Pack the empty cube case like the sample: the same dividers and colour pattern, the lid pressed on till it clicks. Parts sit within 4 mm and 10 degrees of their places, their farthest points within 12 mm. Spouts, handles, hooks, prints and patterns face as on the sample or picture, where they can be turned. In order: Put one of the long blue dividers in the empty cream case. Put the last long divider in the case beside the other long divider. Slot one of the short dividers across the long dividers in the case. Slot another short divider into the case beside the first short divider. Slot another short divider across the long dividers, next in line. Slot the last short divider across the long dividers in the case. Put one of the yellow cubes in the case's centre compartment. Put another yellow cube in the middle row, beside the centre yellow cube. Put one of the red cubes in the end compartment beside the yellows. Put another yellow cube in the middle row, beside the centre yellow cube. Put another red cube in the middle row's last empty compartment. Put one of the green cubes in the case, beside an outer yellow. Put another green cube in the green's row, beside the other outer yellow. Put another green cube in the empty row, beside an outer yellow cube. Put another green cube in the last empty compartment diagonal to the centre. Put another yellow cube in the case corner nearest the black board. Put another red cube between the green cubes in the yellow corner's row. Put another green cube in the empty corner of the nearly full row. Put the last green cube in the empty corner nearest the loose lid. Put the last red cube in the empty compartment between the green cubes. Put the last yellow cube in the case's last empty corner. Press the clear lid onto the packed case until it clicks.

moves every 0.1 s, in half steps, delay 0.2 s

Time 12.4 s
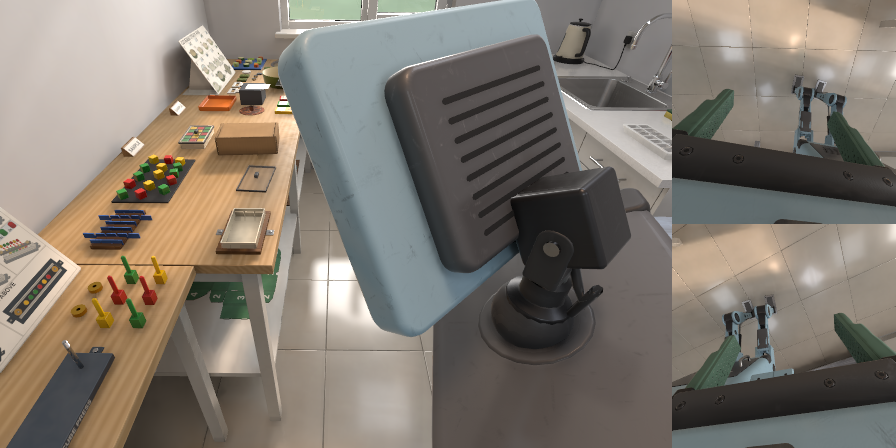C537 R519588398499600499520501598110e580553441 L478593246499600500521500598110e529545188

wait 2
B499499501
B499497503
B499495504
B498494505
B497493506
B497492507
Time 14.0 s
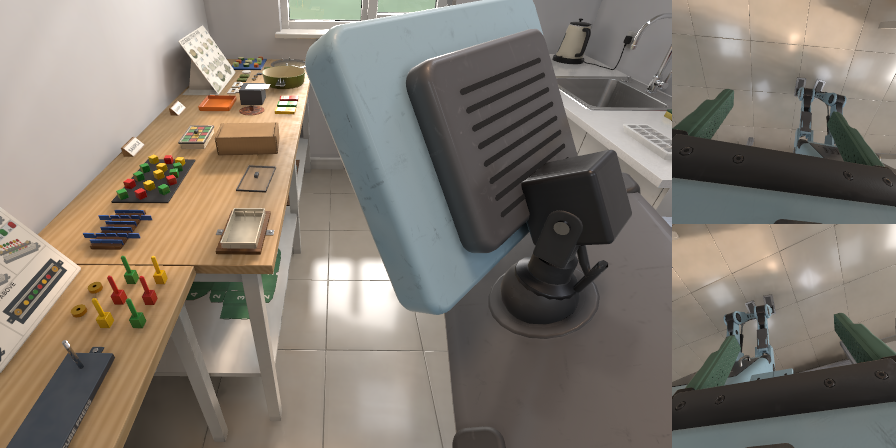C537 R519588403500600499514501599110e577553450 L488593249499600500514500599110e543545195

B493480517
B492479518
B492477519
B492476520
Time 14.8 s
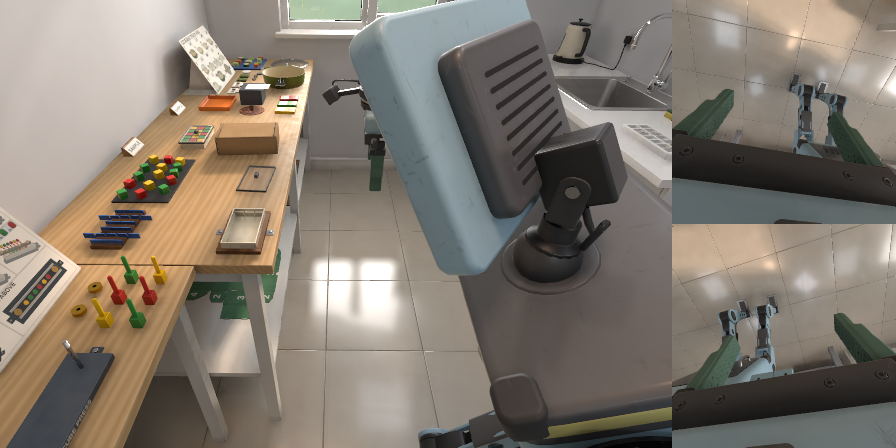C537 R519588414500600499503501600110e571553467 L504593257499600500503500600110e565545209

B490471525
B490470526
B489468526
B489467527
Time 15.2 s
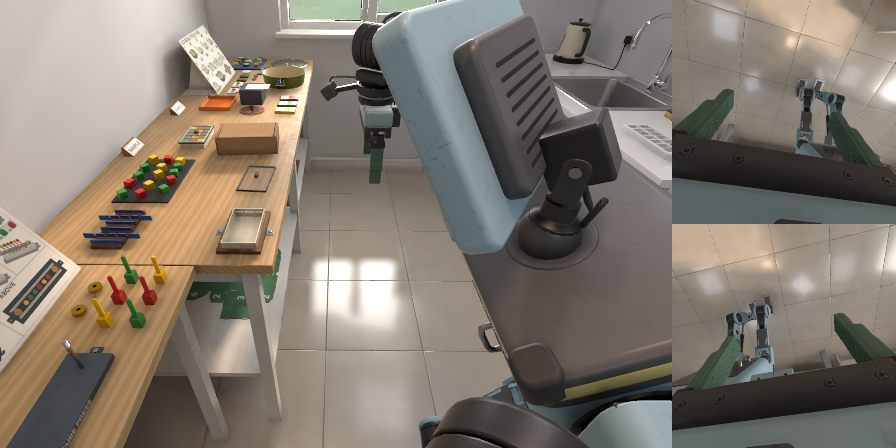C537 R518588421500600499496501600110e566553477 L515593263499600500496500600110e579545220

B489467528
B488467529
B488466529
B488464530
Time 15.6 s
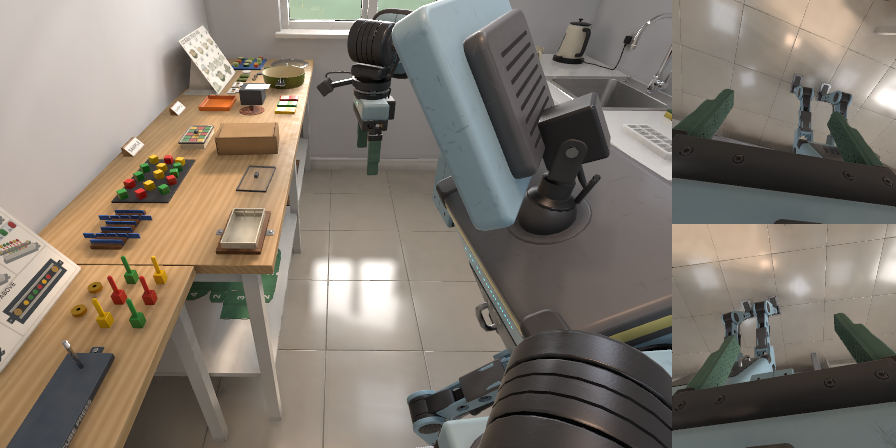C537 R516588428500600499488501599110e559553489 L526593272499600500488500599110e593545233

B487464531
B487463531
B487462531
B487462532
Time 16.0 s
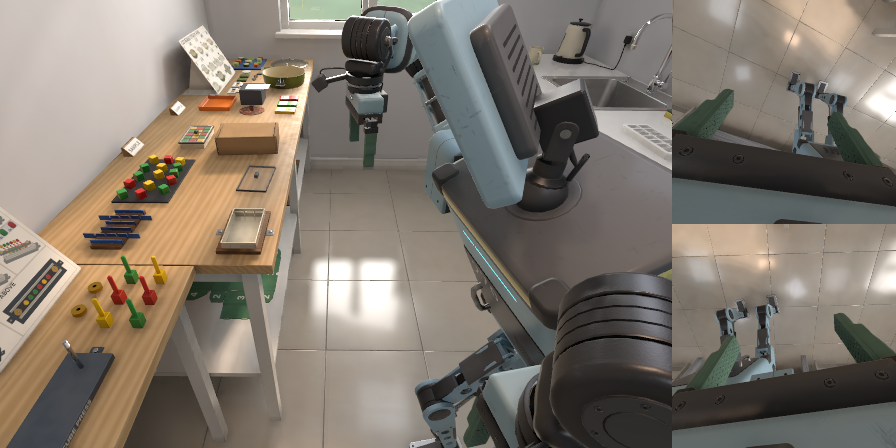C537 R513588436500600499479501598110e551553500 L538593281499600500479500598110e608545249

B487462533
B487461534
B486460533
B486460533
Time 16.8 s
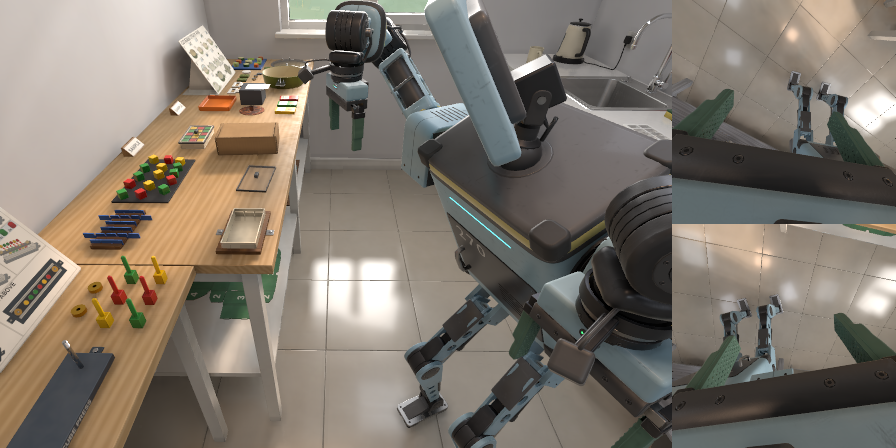C537 R505588454500600499459501591110e529553524 L560593306499600500460500592110e635545289

B486459535
B486458535
B486458535
B486458535
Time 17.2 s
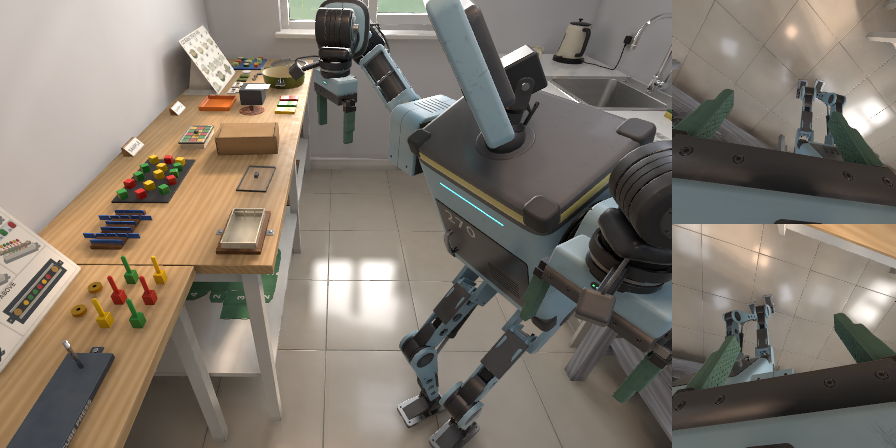C537 R499588462500600499450501587110e516553534 L570593321499600500450500587110e647545312

B486459535
B486459535
B486459535
B486459535
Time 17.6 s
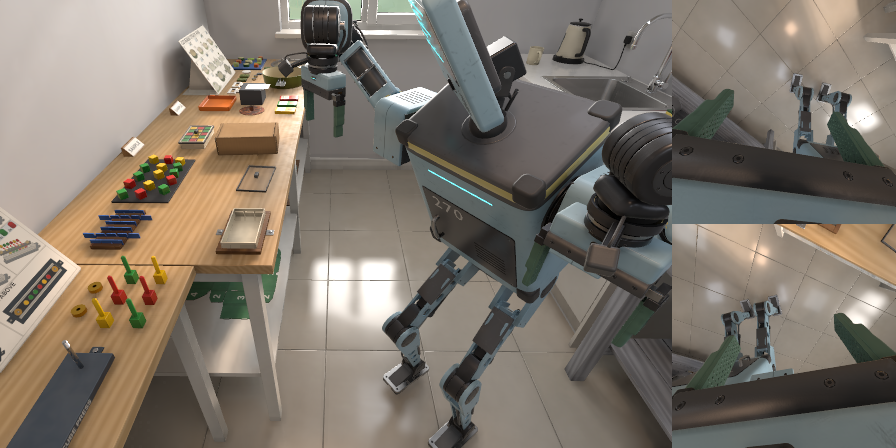C537 R492588470500600499441501581110e501553543 L578593337499600499441500581110e655545337

B486459535
B486459535
B486459534
B486460534
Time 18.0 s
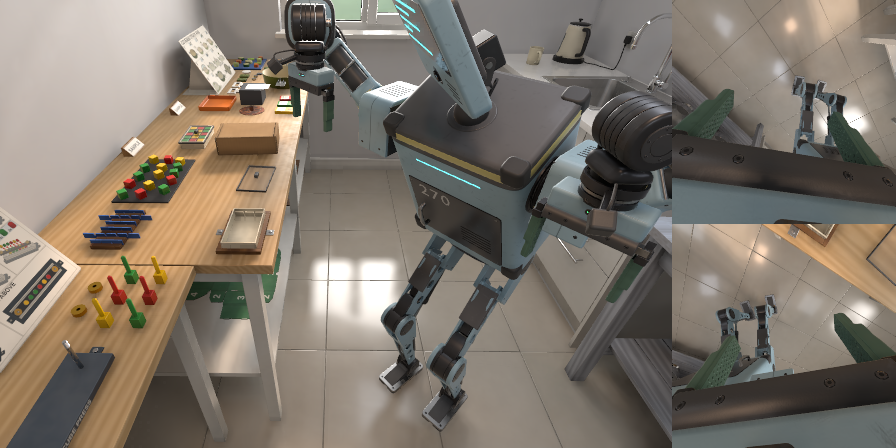C537 R485588476500600499433501574110e485553550 L584593354499600499433500574110e661545362

B486460533
B486460533
B487461533
B487462533
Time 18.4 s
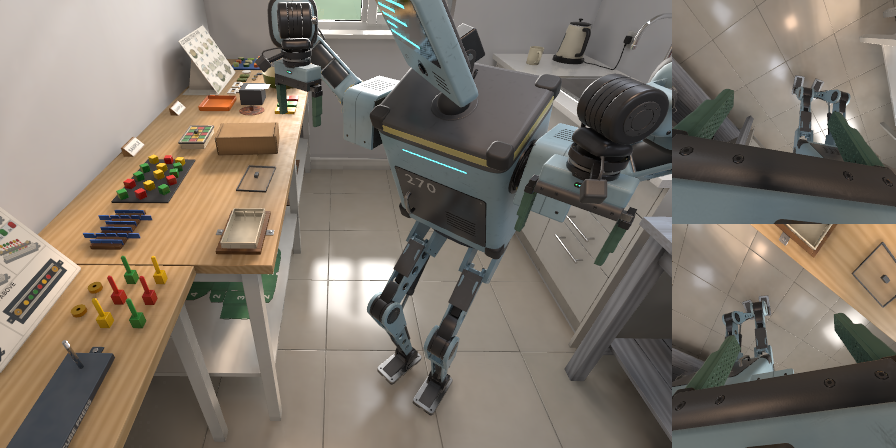C537 R477588482500600499425501566110e470553556 L588593371499600499425500567110e664545387

B487463532
B487463531
B487463531
B488464530
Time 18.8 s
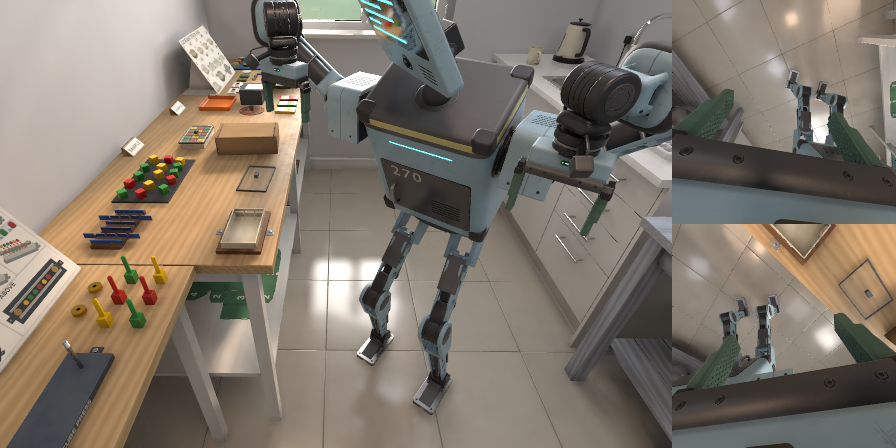C537 R469588487500600499419501559110e454553560 L591593387500600499419500559110e664545410

B488465529
B488466529
B488467529
B489468528
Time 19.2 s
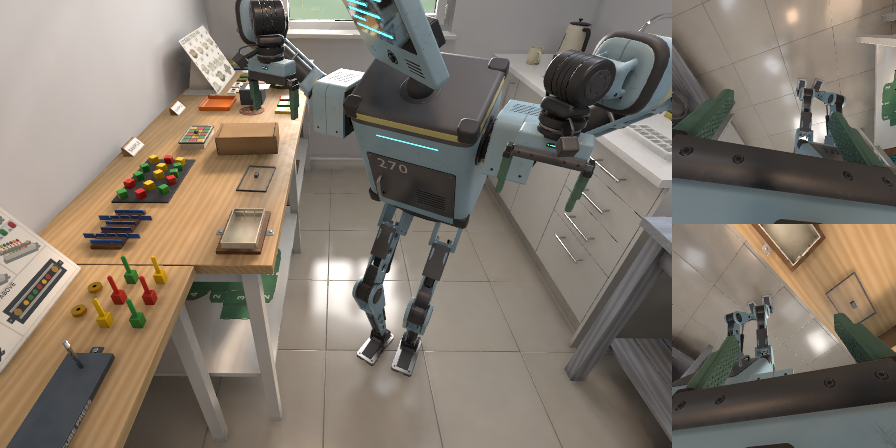C537 R461588491500600499414501551110e440553562 L591593403500600499414500551110e662545433

B489468527
B489469526
B490470525
B490472524
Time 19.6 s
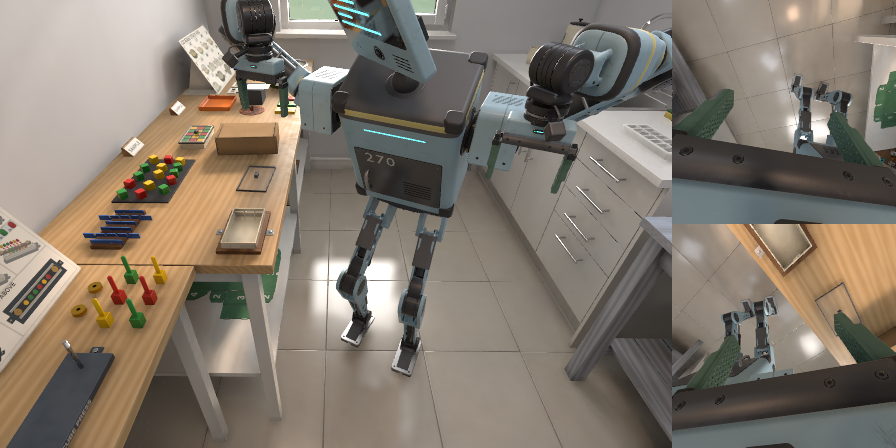C537 R453588493500600499410501543110e426553562 L591593417500600499410500544110e659545453

B490473523
B491474522
B491474522
B491475521
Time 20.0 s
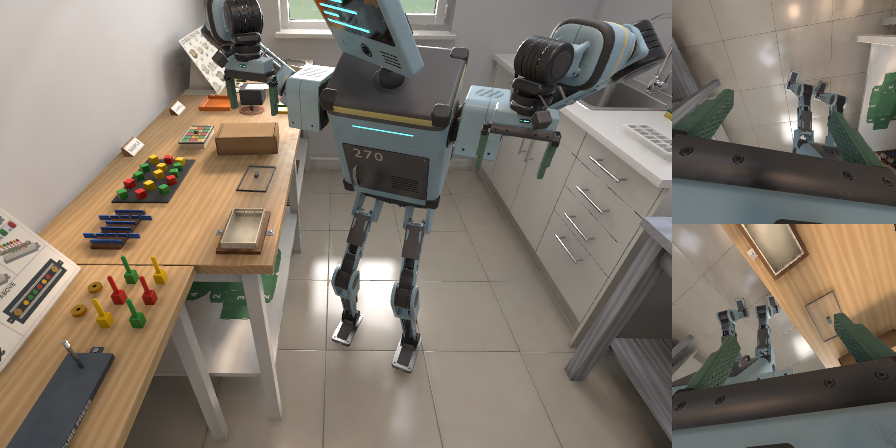C537 R447588495500600499407501536110e414553562 L589593429500600499407500537110e655545470

B492477520
B492478518
B492479517
B493481517
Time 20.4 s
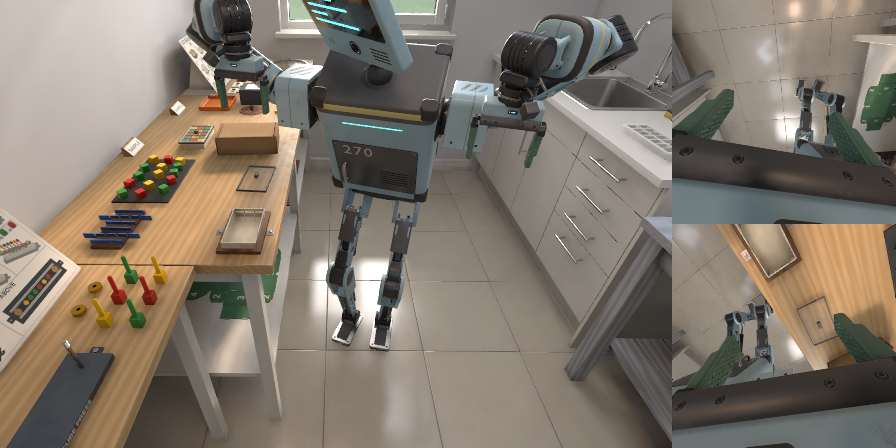C537 R440588496501600499405501530110e404553561 L587593440500600499405500531110e650545485

B494482516
B494483514
B494484513
B495486512
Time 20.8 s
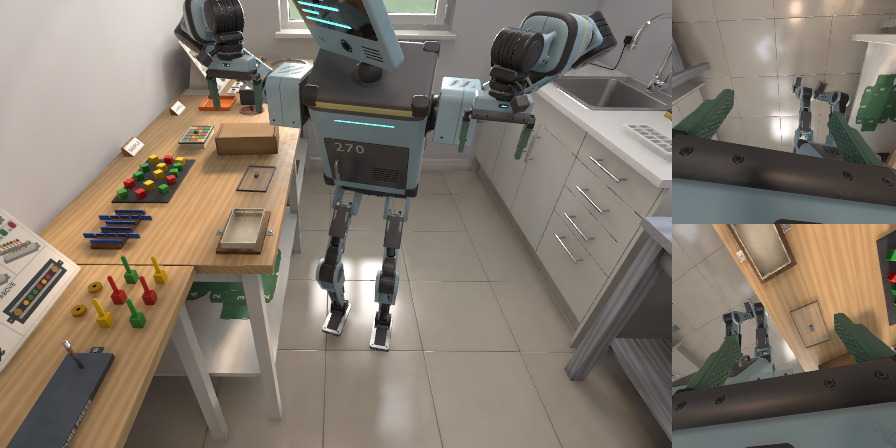C537 R436588497501600499403501525110e396553560 L585593448500600499403500526110e646545496

B495487511
B496488510
B496489509
B497491508
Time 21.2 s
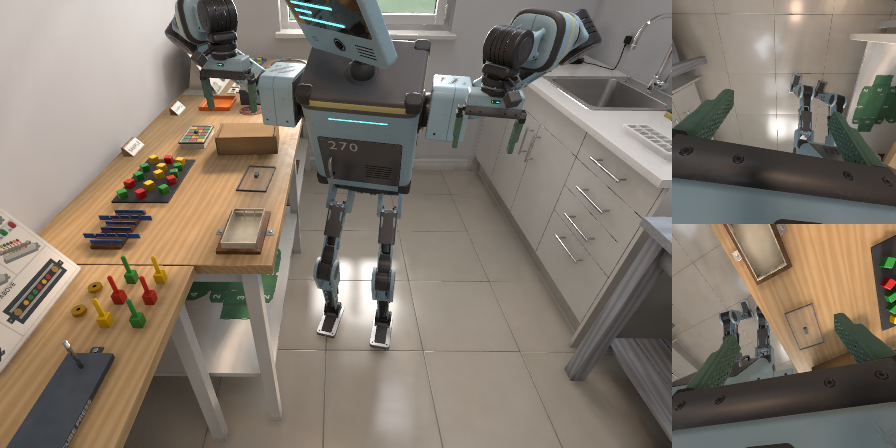C537 R432588497501600499402501522110e390553559 L583593454500600499402500522110e642545504

B497493507
B497494505
B498495504
B499496503
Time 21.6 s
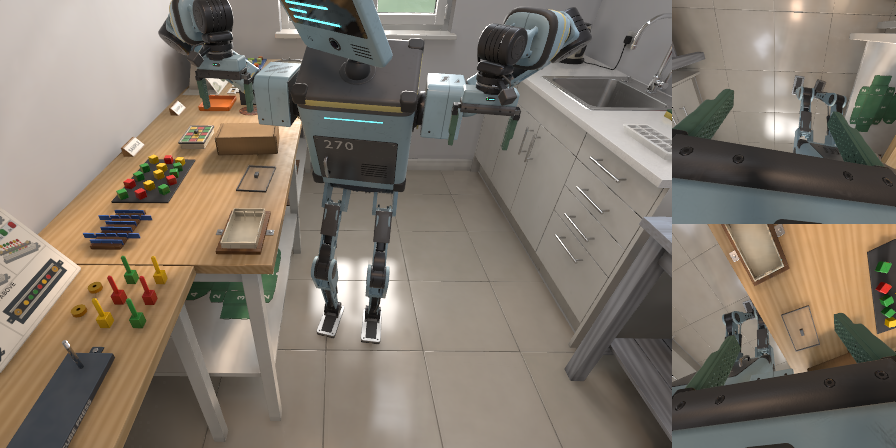C537 R430588497501600499402501519110e386553557 L582593458500600499402500520110e639545510

hold
hold
hold
hold
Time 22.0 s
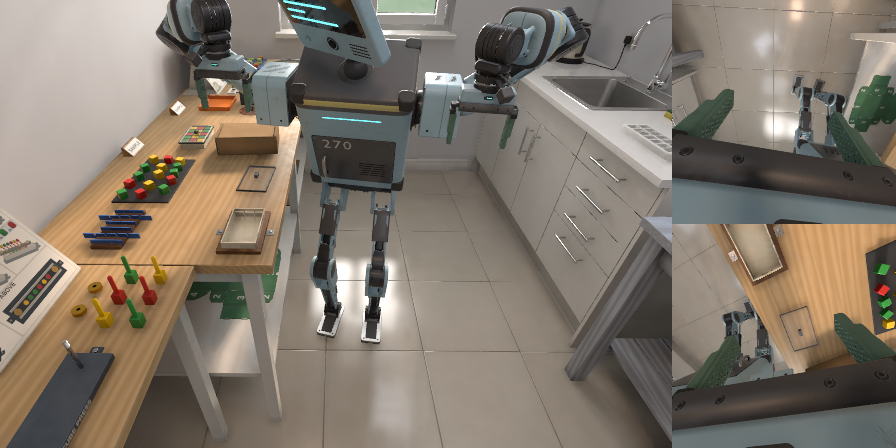C537 R429589497501600499402501519110e385553557 L581593459500600499402500519110e638545512

hold
R498502500
R492506497500504500500
R483512491500508500491
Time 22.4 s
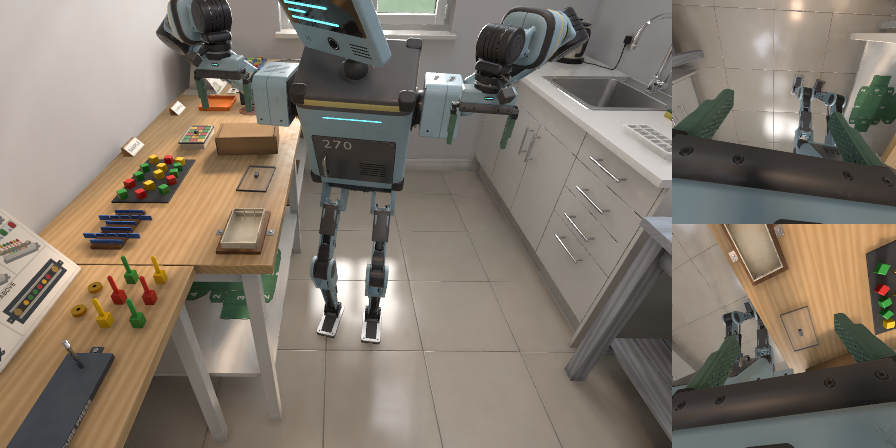C537 R429588497501600499402501519110e385553557 L581593459500600499402500519110e638545511

R467522482500516500500
R450532476500524500488
R434542469500530500500
R423548461500536500491
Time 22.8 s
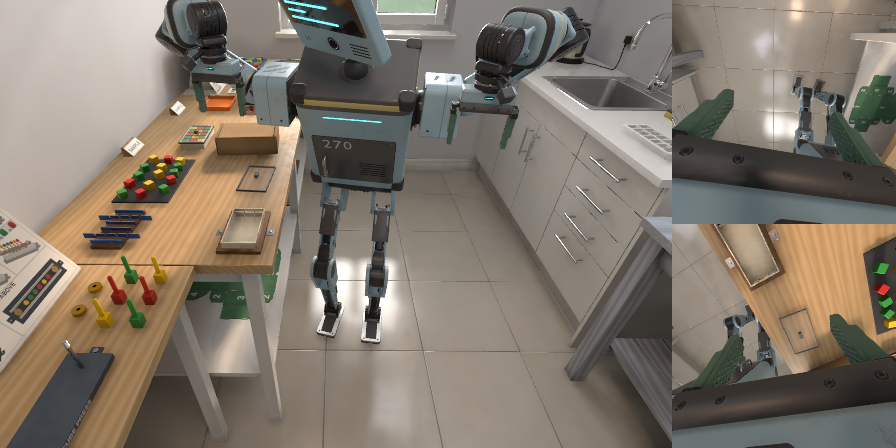C537 R425591495501600499403501525101e383555557 L582593459500600499402500519110e638545512

R419552460500538502500
R419552460500538502490
R421552460500538502500
R419552460500538502490
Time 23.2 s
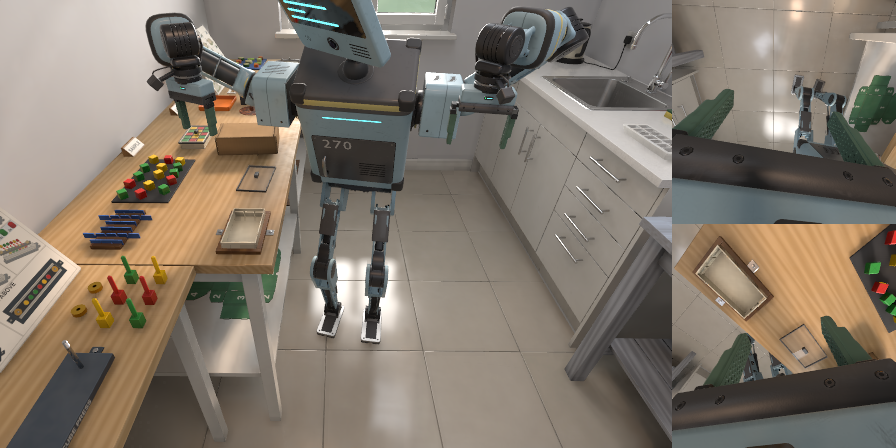C537 R410601487501600500413501549082e379563556 L581593459500600499402500519110e638545512

R419552460498538502500
R419552460498538502490
R419552460498538502500
R421550458500538502490
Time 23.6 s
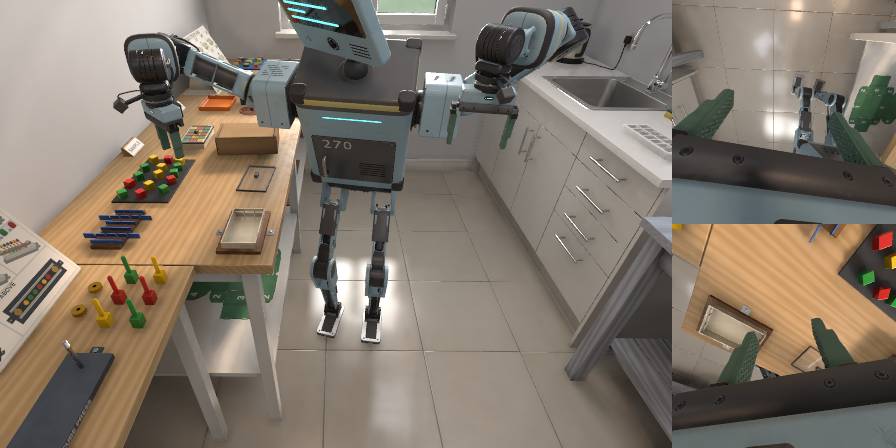C537 R392613478501600500430500572062e377567553 L581593459500600499402500519110e638545512

R421550458498538502500
R421550458498538502491
R421550458498538502500
R421552456498538502490
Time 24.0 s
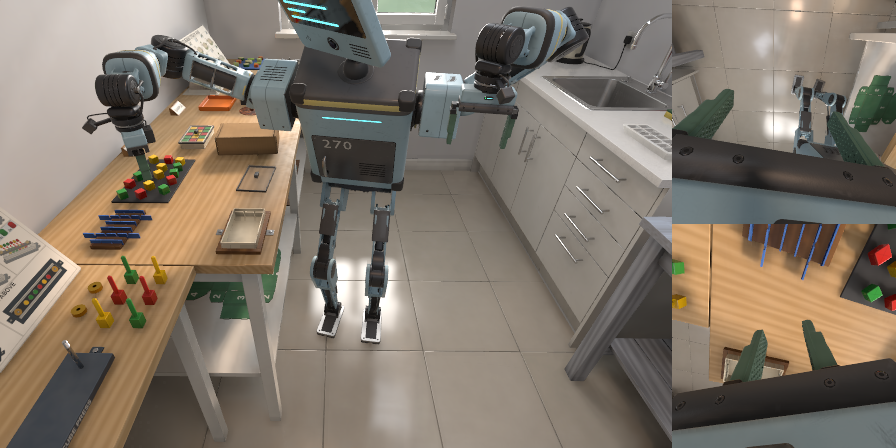C537 R375624469501600500454500589042e377568546 L581593459500600499402500519110e638545512

R423554455498536500500
R425554457498536500494
R435554463498532502500
R452550469498524502500
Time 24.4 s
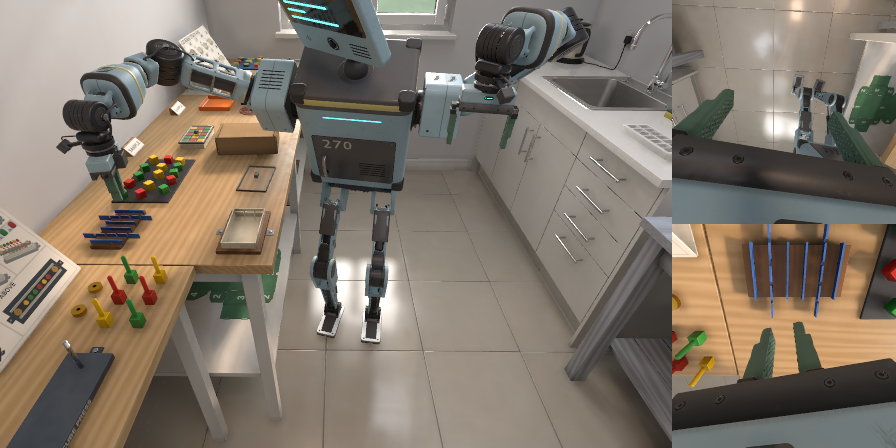C537 R358636461501600501481500598023e378569533 L581593459500600499402500519110e638545512

R472540480498512502500
R491528491498504500500
R500514498
hold
